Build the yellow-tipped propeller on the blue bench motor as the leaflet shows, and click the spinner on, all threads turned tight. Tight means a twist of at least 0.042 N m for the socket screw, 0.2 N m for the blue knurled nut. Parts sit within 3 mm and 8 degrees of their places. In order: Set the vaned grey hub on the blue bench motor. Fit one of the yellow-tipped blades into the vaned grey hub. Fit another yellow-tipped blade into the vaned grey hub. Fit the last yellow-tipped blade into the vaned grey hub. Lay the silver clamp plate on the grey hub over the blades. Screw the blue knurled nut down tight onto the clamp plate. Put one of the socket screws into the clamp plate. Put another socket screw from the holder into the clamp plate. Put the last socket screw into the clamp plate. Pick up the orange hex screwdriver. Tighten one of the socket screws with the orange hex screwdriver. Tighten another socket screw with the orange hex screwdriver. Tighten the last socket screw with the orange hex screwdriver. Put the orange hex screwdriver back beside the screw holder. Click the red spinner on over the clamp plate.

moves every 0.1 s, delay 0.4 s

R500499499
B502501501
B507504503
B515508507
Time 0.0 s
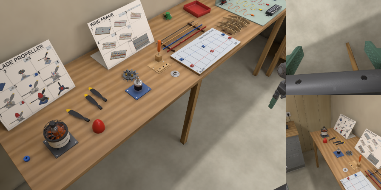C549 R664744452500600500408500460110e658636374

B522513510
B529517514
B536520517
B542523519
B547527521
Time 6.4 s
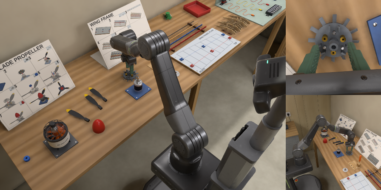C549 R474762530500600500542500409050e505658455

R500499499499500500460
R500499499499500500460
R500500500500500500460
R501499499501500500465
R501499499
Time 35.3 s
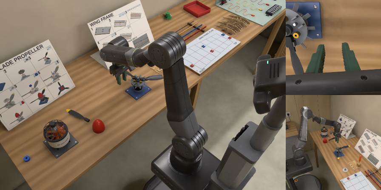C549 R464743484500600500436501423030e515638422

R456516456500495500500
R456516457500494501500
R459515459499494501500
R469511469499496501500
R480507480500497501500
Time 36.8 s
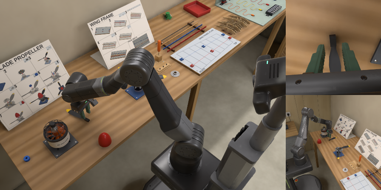C549 R422758443500600500451500413030e490646409

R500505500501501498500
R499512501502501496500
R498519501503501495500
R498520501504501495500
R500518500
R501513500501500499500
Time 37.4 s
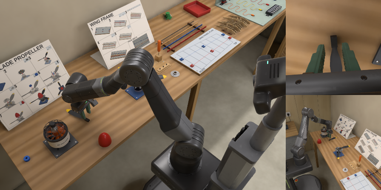C549 R422760444502600501451502413030e489647409

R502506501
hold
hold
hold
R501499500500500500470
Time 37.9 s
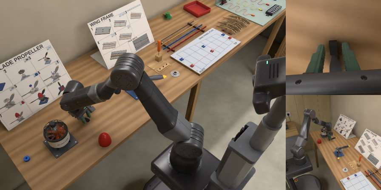C549 R421769444508600505450508414030e482652410

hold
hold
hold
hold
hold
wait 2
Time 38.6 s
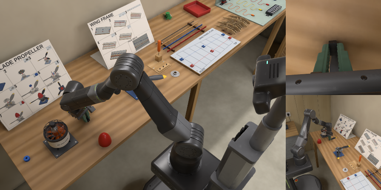C549 R421769444508600505450508414013e481652410

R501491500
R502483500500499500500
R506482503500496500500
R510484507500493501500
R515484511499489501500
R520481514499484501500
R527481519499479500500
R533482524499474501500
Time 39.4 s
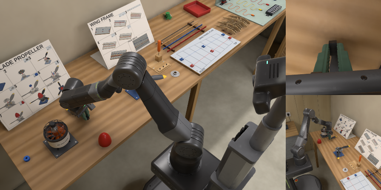C549 R422764445508600505452509413013e484650409

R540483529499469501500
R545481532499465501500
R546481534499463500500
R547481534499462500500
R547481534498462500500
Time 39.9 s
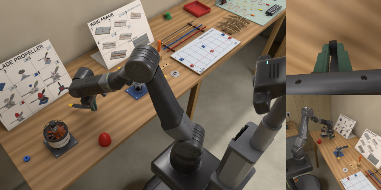C549 R434755454504600505483506402013e496644412

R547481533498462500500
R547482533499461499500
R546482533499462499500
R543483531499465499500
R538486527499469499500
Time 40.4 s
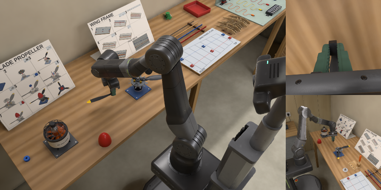C549 R458746472499600503549503413013e513637415

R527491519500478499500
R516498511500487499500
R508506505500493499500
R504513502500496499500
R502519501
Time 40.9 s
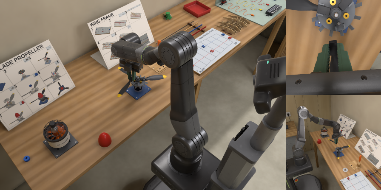C549 R479738488499600500590501456013e524635419

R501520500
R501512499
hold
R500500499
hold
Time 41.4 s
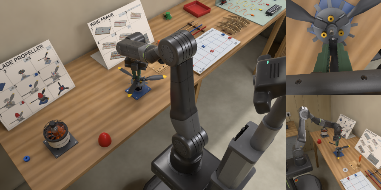C549 R486741493501600500597499474013e523636422

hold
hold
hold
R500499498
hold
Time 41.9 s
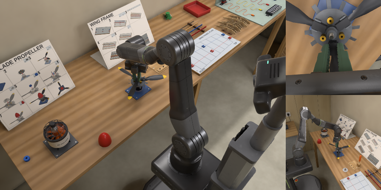C549 R486745493500600500596500474013e522637423

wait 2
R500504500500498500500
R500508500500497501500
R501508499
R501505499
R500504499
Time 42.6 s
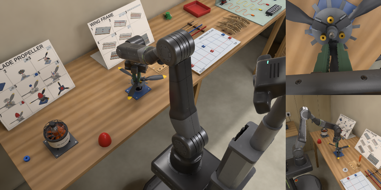C549 R486745492500600500597500474013e522637423

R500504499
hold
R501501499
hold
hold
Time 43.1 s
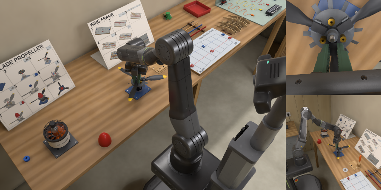C549 R486748493500600500597500476013e521637425

hold
R500500499500500500510
R500500499500500500508
hold
hold
R501500499
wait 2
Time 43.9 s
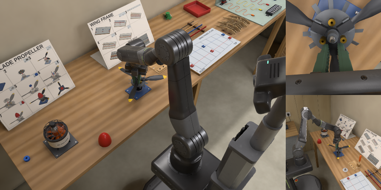C549 R485749493500600500597500476023e520637425

hold
R501490499
R501479499
R501473500500501500500
R504475502500504500523
R511485506500514500500
R519494511500525500500
R525500515500534500500
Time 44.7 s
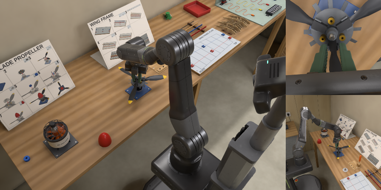C549 R486746492500600500597500476021e522637423

R529501517500539499500
R531502518500540499500
R530504518500540500500
R530506518500541500500
R530506518500541499500
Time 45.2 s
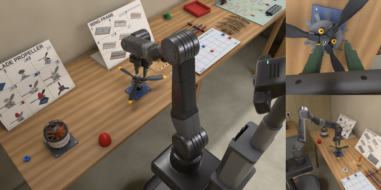C549 R493738497500600500584500445044e526636423

R530506518501540499500
R530506518501540500500
R530506517500540500500
R530506517500541500500
R530506517500541499500
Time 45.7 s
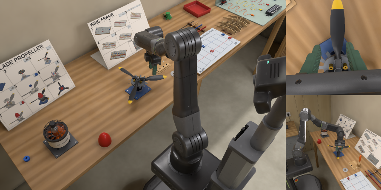C549 R509741507500600499523499403044e529637429

R530507518500540499500
R530511518500540500500
R530515517500540500500
R529520517501540499500
R527522516501538499500
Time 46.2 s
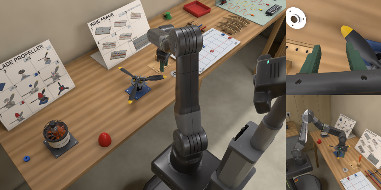C549 R525744517500600500450500414044e532640438

R521519512500529500500
R514512508500519500500
R506505503501509500500
R502501500501503500500
hold
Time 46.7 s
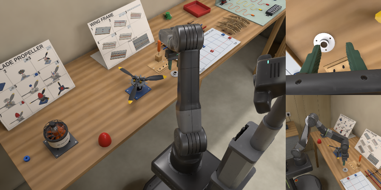C549 R541754527500600500405500470044e536645449

hold
R499506502
R498514505
R497521507
R498524507
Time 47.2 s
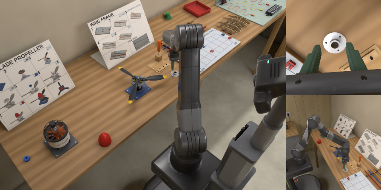C549 R544757530500600500401500487044e538647453

R499522505
R499516501
R500508498
R500502498
hold
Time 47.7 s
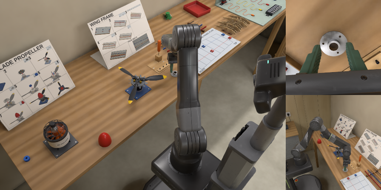C549 R544767533500600500401500487044e537652459

hold
hold
R500498499
hold
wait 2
R499499499500500500460
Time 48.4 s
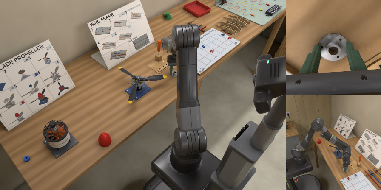C549 R543770534500600500401500487044e536654462

R499499499500500500460
R500499498500500500460
R500499498500500500469
hold
R500499499
hold
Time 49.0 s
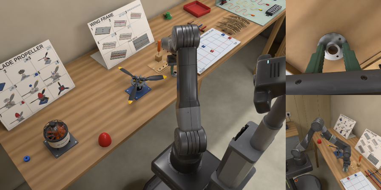C549 R543770534500600500401500487024e536654462

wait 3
R500492499
R498485498
R491478493500503500500
R482474487500506500500
R472466482500509500500
R465460478500511500500
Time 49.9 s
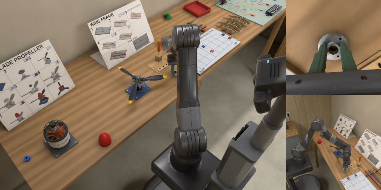C549 R543768534500600500401500487023e536653461

R461459474500512500500
R458463472500513500500
R454472470499515500500
R451480469499516500500
R450484469500516501500
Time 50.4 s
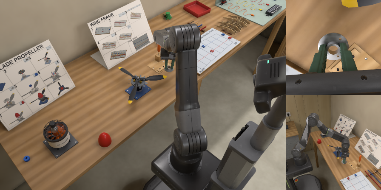C549 R530751525500600500400500502023e533645448

R451485469500515501500
R456490471500514501500
R461495475500513500500
R468498480500510500500
R476501484499508501500
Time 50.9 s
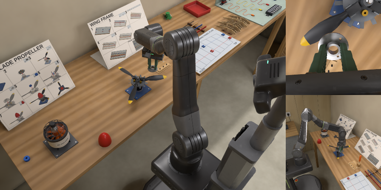C549 R505739510500600500404500530023e528638432

R487506490
R495510496
R499508499500500500500
hold
hold
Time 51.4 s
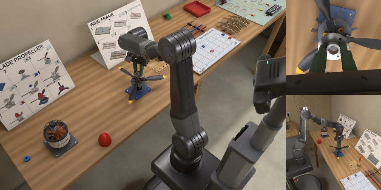C549 R487737498500600500412500548023e523637424

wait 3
R501500500
hold
hold
R501499499
hold
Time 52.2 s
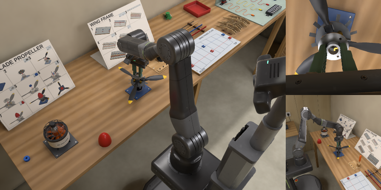C549 R487740498500600499412500548023e522637425

hold
R500502499500501500500
R501504499500502500500
R501505500500502500500
R501505500500502500500
R501505499
R501505499
R501505499
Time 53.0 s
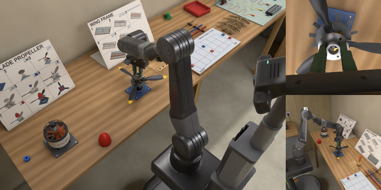C549 R487741498500600499413500549023e522637426

R501506499
R500506499
R500499499
hold
hold
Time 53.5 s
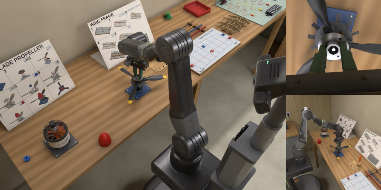C549 R487744498500600499414501550023e521638427

hold
hold
hold
R500500500
R500501501
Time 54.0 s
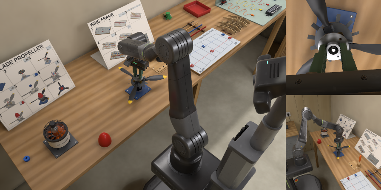C549 R487744498500600499414501550023e521638427

hold
R500499499
hold
R500499498
R501500498
hold
R502499498
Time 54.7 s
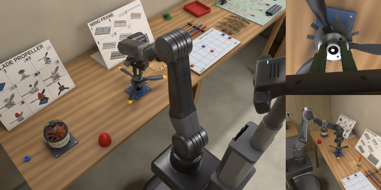C549 R487744499500600499414501550023e521638427

R502499499
hold
R501499500
R501499501
hold
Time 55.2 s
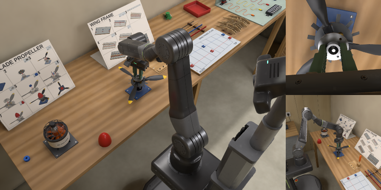C549 R487744498500600499414500550023e521638427

R500500500
R500500499
R500499498
R500499498
hold
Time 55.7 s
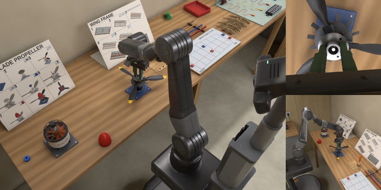C549 R487744499500600499414501550023e521638427

hold
R500501499
R500503499
R501504499
R501505499
R501505500
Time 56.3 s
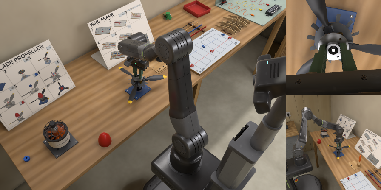C549 R487745499500600499414500550023e521638427

R500505500
R500505499
R500504499
R500499499
hold
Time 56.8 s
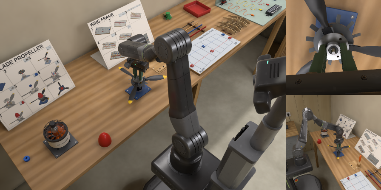C549 R487747499500600499414501550023e520639428

hold
hold
hold
hold
R501500499500500500517
